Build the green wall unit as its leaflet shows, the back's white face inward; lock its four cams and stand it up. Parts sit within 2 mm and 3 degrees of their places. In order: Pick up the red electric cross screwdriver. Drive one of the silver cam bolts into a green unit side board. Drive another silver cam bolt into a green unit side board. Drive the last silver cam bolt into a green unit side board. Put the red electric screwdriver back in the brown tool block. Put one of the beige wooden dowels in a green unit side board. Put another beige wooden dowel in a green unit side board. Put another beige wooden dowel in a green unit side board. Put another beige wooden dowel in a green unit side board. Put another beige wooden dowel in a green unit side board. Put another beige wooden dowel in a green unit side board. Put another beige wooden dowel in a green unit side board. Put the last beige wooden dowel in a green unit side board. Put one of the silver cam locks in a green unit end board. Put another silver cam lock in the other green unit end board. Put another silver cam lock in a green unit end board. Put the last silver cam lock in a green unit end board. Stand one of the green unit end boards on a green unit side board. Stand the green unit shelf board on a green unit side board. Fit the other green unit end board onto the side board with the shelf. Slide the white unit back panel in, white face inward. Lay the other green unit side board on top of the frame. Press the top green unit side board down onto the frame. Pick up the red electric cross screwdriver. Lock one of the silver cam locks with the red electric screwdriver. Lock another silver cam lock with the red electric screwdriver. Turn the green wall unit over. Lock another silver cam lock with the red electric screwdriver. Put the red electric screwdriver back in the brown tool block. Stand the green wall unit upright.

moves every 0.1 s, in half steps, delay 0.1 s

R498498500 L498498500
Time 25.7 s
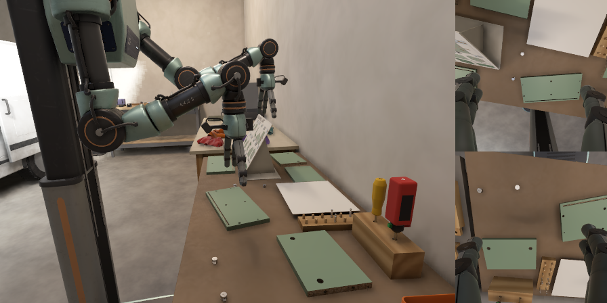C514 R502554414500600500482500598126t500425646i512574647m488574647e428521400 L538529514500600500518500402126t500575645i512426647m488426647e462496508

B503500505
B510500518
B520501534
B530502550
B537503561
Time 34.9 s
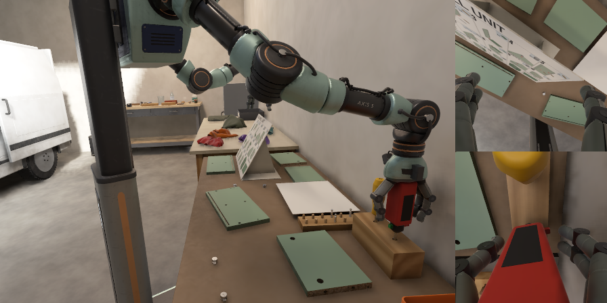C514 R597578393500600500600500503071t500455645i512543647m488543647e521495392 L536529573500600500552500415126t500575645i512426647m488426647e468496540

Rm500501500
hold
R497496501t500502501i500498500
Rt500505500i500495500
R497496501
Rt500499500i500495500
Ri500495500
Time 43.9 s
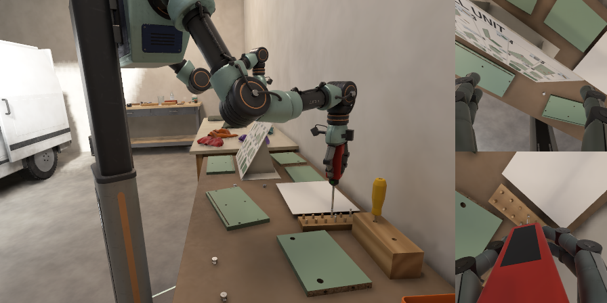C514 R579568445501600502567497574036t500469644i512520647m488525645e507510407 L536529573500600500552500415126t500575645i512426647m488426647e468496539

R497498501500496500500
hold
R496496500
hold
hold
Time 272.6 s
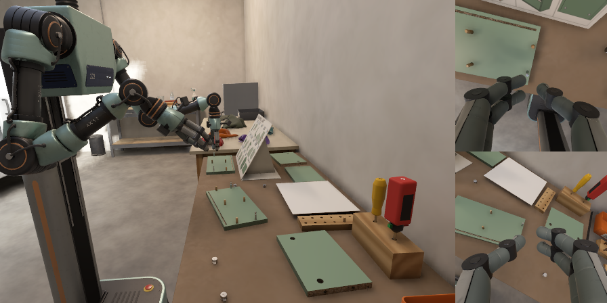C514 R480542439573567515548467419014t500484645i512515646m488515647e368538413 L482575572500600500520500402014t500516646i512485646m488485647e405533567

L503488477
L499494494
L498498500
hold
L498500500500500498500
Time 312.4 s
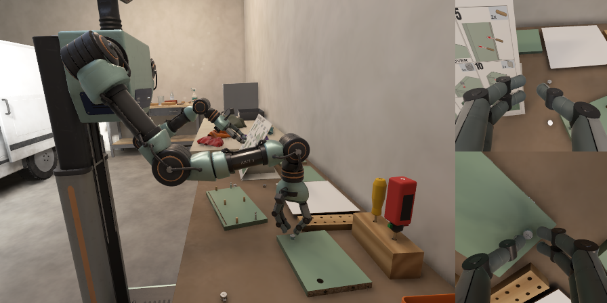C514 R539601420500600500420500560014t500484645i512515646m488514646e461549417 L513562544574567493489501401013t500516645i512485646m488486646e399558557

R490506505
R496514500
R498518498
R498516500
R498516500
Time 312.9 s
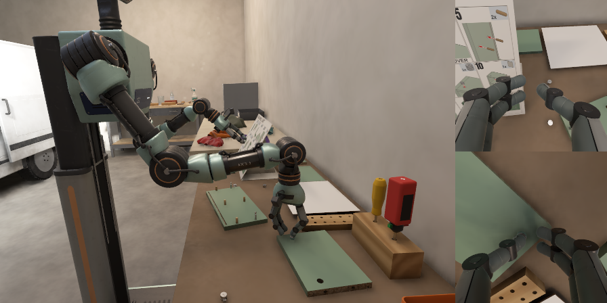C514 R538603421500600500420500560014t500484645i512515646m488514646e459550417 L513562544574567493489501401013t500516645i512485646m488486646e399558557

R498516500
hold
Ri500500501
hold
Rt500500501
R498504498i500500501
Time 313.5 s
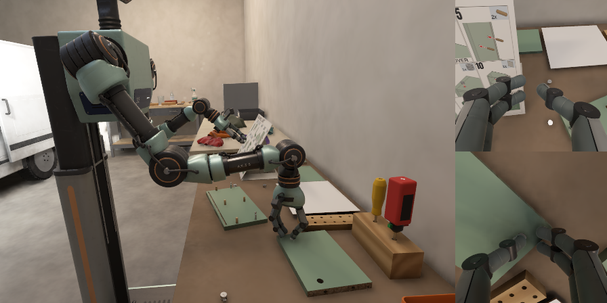C514 R538605421500600500420500560013t500484645i512515646m488514646e459550418 L513562544574567493489501401013t500516645i512485646m488486646e399558557

R498486498
R498466500
R498452500
R496454500
R498470498
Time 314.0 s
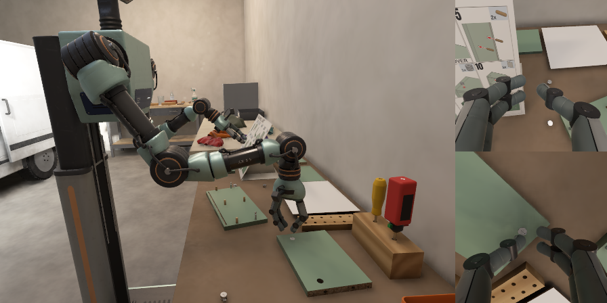C514 R538598421500600500420500560013t500484646i512515647m488514646e459550418 L513562544574567493489501401013t500516645i512485646m488486646e399559557

hold
hold
hold
R498498500
R498488500e500490502 L498488500e502492498
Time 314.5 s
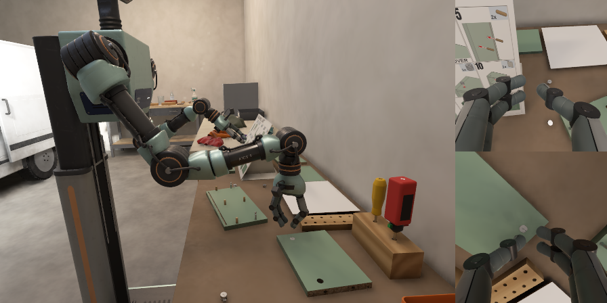C514 R538596421500600500420500560013t500484646i512515647m488514646e460549417 L513562544574567493489501401013t500516645i512485646m488486646e399558557

R498474500e500474502 L498472500e502476498
R498458500e502460500 L498458500e502462500
R498448500e502456500 L498448498e506456501
R498442500e502454500 L498444498e508456503
R498450500e502456500 L498450500e504458502
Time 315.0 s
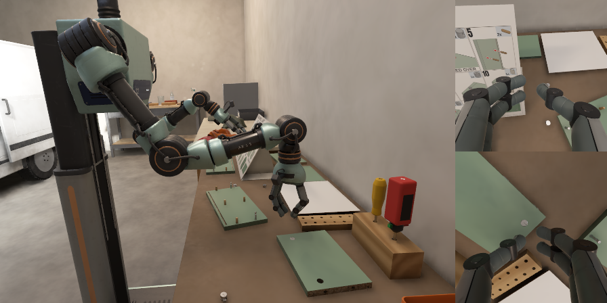C514 R538587421500600500420500560013t500484646i512515647m488514646e460542417 L513553544574567493489501401013t500516645i512485646m488486646e400552557

R498456500e502456500 L498456500e502458500
R498458498e502456500 L498458500e500458498
R498464498e500458500 L498464500e496458496
R498480498e498468500 L498480498e493468495
hold
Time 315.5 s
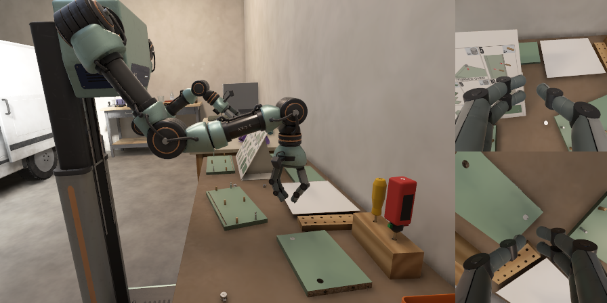C514 R538576421500600500420500560013t500484646i512515647m488514646e460531417 L513542544574567493489501401013t500516645i512485646m488486646e400540557

hold
R498498500 L498498500
hold
hold
B503501495
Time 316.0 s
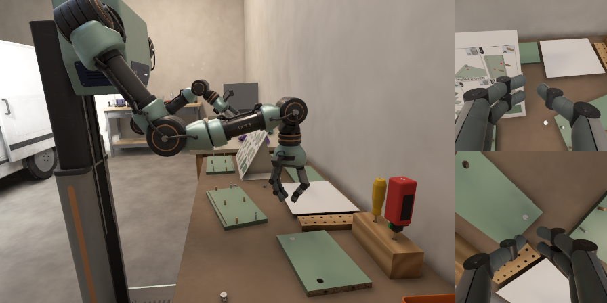C514 R538576421500600500420500560013t500484646i512515647m488514646e459529417 L513542544574567493489501401013t500516645i512485646m488486646e399538557

B510504484
B520508469
B528512455
B536514444
B542516434
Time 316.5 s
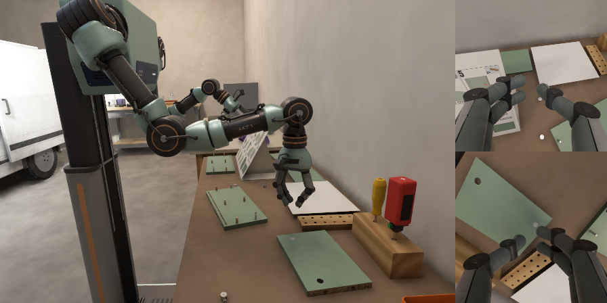C514 R540576410500600500427500568013t500484646i512515647m488514646e461529416 L528542535573567485478502402013t500516645i512485646m488486646e413538559

B545517429
B546517427
B547517426
B543516431
B540515436
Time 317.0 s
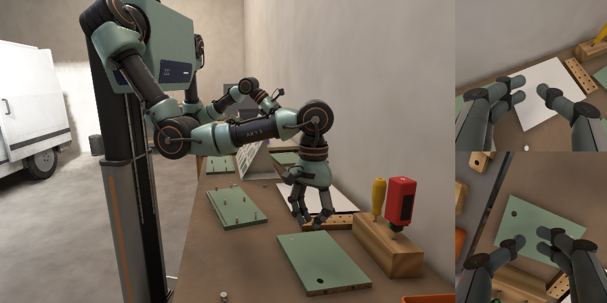C514 R542576384499600500447500585013t500484646i512515647m488514646e467529410 L563542507566567466454501411013t500516645i512485646m488486646e457538561

B533513447
B525510460
B516506474
B507503487
hold
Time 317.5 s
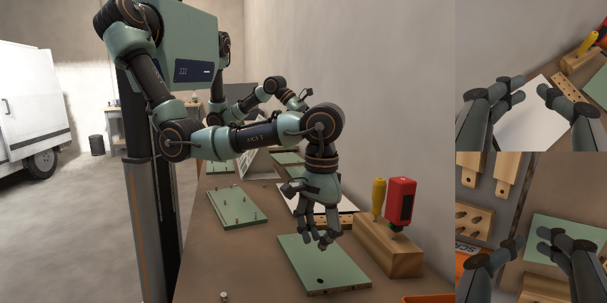C514 R540576368499600500461500592013t500484646i512515647m488514646e470530405 L580542487560567457440501420013t500516645i512485646m488486646e487538555

hold
hold
hold
hold
hold
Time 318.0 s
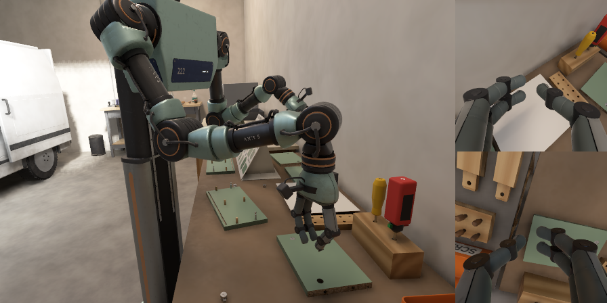C514 R539576368500600500461500592013t500484646i512515647m488514646e470529404 L579542487560567456440501420013t500516645i512485646m488486646e488538555

hold
hold
hold
hold
L484516512505500506500t500503500i500497500m500497500
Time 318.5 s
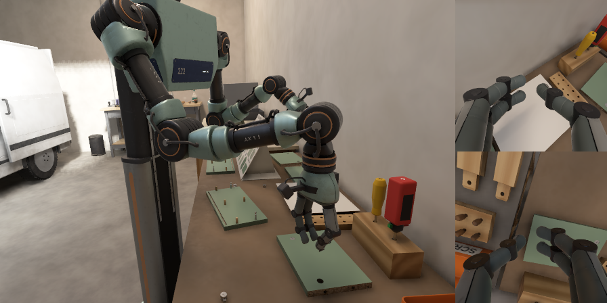C514 R539576368500600500461500592013t500484646i512515647m488514646e470529404 L579542487560567456440501420013t500516645i512485646m488486646e488538555

L466536525511502512500
L452552535515502517500
L443560544518504521500
L440564546519504523500
L440566546519504523500m500499500
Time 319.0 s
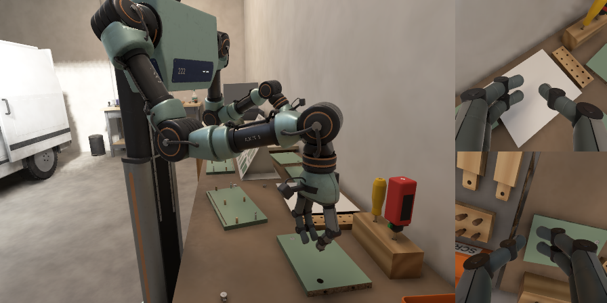C514 R539576368500600500461500592013t500484646i512515647m488514646e470529404 L569554495549579464438503421019t500519645i512482646m488483646e483536562

L440568546519502523500
L440566546519502523500
L441564545519504523500
L440566546519504523500
L441564548518504524500
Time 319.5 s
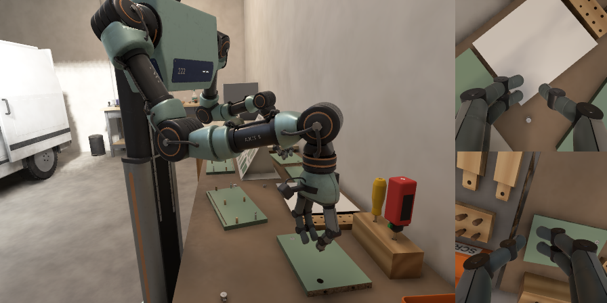C514 R539576368500600500461500592013t500484646i512515647m488514646e470529404 L553573508530593479435504424020t500519645i512482646m488482646e475532570

L441564548518502524500
L441566548518504524500
L440564546517504523500
L441564548517504523500
L447560543515502521500
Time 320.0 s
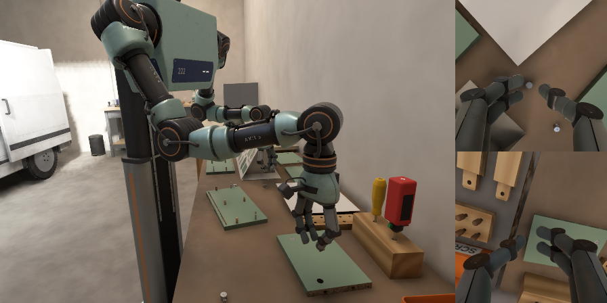C514 R539576368500600500461500592013t500484646i512515647m488514646e470529404 L537591521509599494432501426020t500519645i512482646m488482646e469529572

L464552529511502515500
L481542514
L494522505501500502500
hold
hold
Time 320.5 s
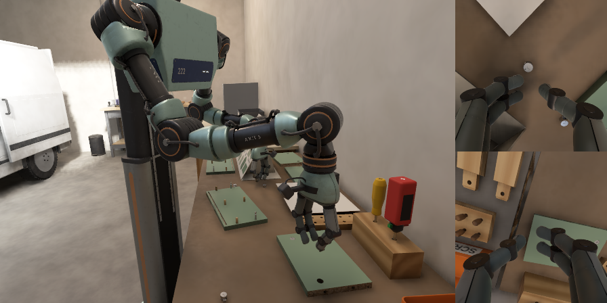C514 R539576368500600500461500592013t500484646i512515647m488514646e470529404 L531602527500600500431500427020t500519645i512482646m488482646e465529570

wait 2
L507506492
L517512485
L520514483500498500500
L517514485
L509516491
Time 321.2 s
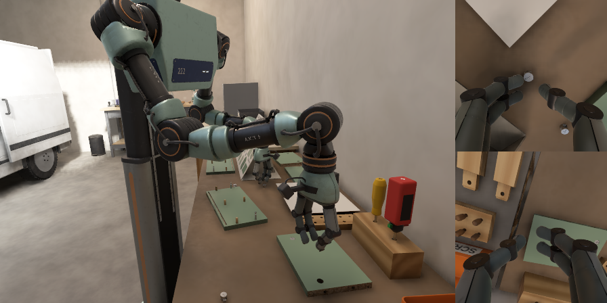C514 R539576368500600500461500592013t500484646i512515647m488514646e470529404 L534604524500600500432500427020t500519645i512482646m488482646e467531566

L502518499
L498518501
L500514500
L500508500
hold
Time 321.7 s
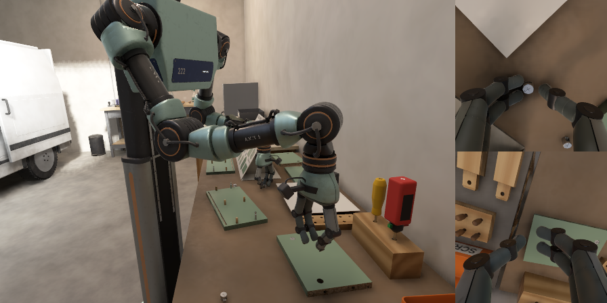C514 R539576368500600500461500592013t500484646i512515647m488514646e470529404 L535609523500600500432500427020t500519645i512482646m488482646e468533563

L497500500
hold
Lt500501501
L498500501
Lm500500501
Lt500502501
hold
L498498501
L497496500t500496501i500503501m500505500
L497496500t500495500i500504501m500506500
Lt500494499i500504500
